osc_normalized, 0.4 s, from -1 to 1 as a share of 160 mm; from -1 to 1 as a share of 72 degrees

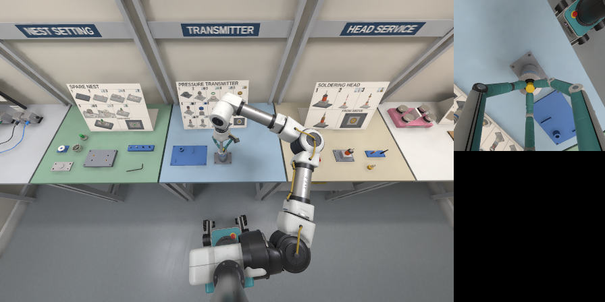R 538 -34 984, 0 0 -100, -32 95 0, 16, tips 0 -13 199, 13 8 199, -12 8 199. Base. Camera 130 -13 1778, 44 -5 -90, -11 -99 0

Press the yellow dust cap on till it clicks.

[-0.059, -0.021, 0.387, 0.033, -0.091, 0.000, 0.40, 0.000, -0.126, 0.007, 0.103, 0.060, 0.007, -0.106, 0.052, 0.007, 0.000, 0.000, 0.000]
